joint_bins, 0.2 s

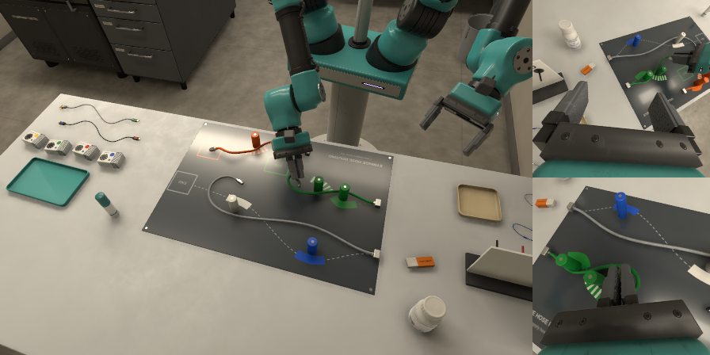R joints -24 53 91 6 -5 148, 745 87 74, 60 50 -62, 66 -75 3, 5. L joints 18 14 122 -87 -18 -136, 621 383 229, 73 -31 -60, -39 -92 -1, 94. Camera 1235 320 801, -49 -33 -80, -47 88 -8

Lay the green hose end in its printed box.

128 128 128 128 128 128 0 128 128 128 128 128 128 255
